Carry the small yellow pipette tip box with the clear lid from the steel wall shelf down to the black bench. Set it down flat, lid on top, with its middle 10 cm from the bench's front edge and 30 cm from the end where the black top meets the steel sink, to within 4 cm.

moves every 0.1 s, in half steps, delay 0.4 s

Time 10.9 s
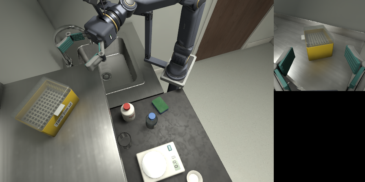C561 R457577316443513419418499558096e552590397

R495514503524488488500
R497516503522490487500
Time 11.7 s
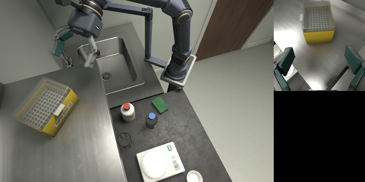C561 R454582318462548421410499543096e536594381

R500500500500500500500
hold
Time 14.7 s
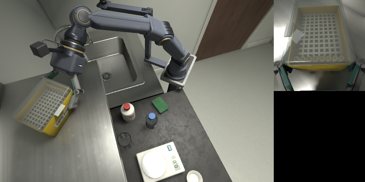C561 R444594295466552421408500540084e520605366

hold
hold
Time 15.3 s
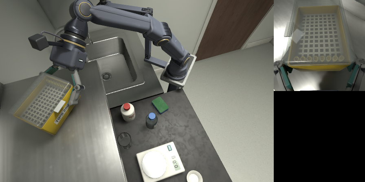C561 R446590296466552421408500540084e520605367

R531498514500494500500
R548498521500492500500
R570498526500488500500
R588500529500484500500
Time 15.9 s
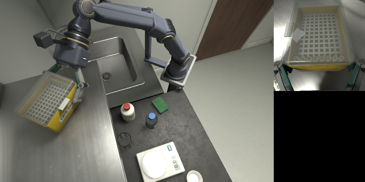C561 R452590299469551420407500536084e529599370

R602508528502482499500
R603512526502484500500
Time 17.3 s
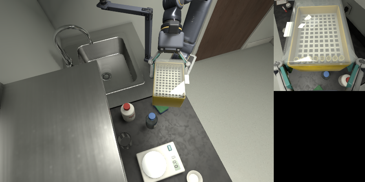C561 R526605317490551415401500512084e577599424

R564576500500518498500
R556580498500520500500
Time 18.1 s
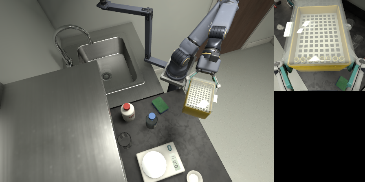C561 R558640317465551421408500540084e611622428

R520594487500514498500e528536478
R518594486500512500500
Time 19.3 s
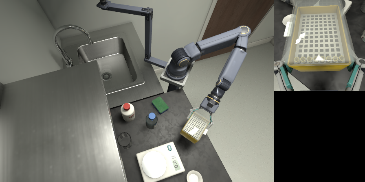C561 R569702308446551433422500563084e633651408

R502534500
R500524500500502500500
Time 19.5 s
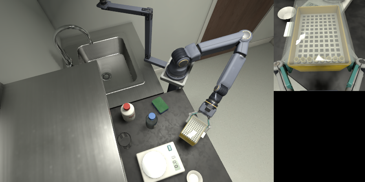C561 R569711307445551433423500564084e634654404

hold
R502502500
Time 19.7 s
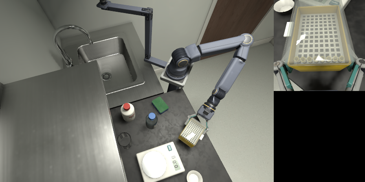C561 R569718306446551433423500563084e635655401

hold
R500500500
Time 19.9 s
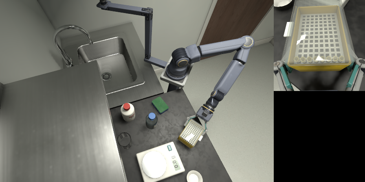C561 R569721307446551434423500564084e635657400

hold
R500502500
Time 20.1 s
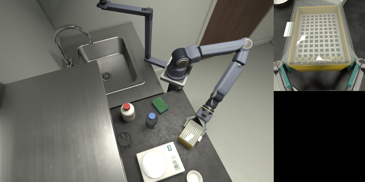C561 R569722306445551434423500564084e635658400

R500506500
hold
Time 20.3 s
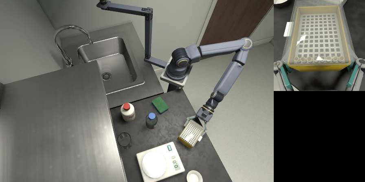C561 R570722307445551434423500564084e635658400

hold
R500506500500500500512
hold
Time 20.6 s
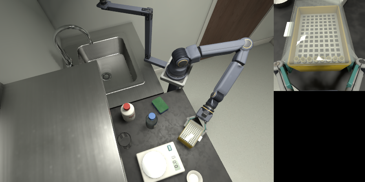C561 R570722306445551434423500564084e635659401

hold
hold
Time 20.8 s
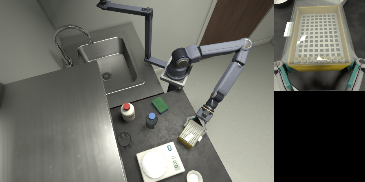C561 R570722306445551434423500564084e635659401

hold
hold
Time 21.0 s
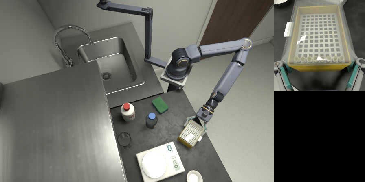C561 R570722306445551434423500564084e635659401

hold
R505494505
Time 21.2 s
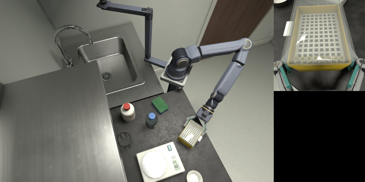C561 R570723306445551434423500564090e635659400

R509486513502500499500
R519476523508498494500e493478537
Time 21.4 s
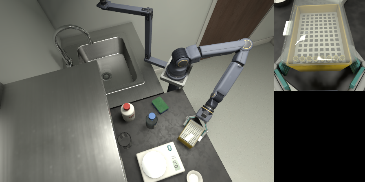C561 R570723306445551434423500564096e635659400

R530470535511498488500e487454544
R539466543519500484500e477436548
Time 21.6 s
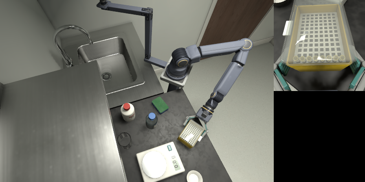C561 R570723307445551434423500564096e635660402

R540464547523500481500e471426542
R534468544523500481500e469430531
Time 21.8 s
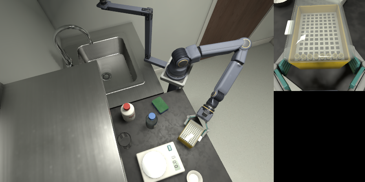C561 R571721309446553435423500564096e635658406

R528474536523500483500
R521482524518500488500
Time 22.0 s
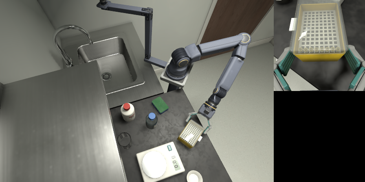C561 R575717313449559437423500563096e632651412

R513488514510500492500
R504494507505500495500
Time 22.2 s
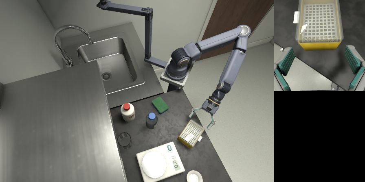C561 R579713318454568443422501563096e629643416

hold
hold
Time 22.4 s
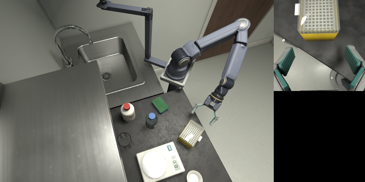C561 R582711322459575449422500563096e626638417

hold
hold
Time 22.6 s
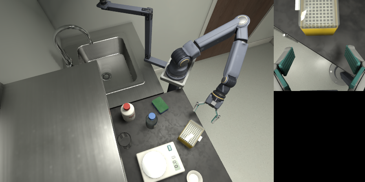C561 R583710323461578451422500563096e625636417

hold
hold
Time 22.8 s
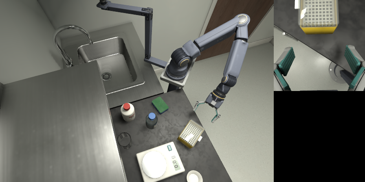C561 R583710323461578452422500563096e625636417

hold
hold
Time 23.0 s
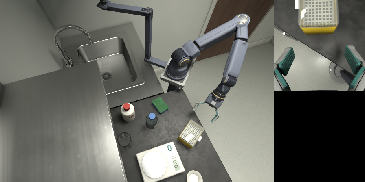C561 R583710323461578452422500563096e625636417

hold
hold
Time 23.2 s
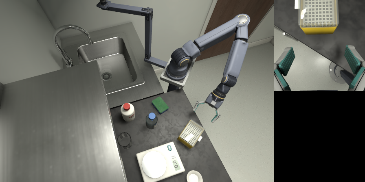C561 R583710323461578452422500563096e625636417

hold
hold
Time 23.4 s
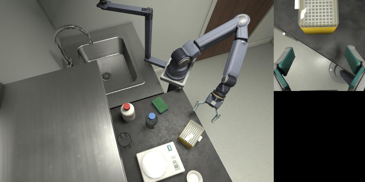C561 R583710323461578452422500563096e625636417

hold
hold
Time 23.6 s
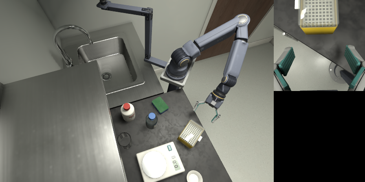C561 R583710323461578452422500563096e625636417

done
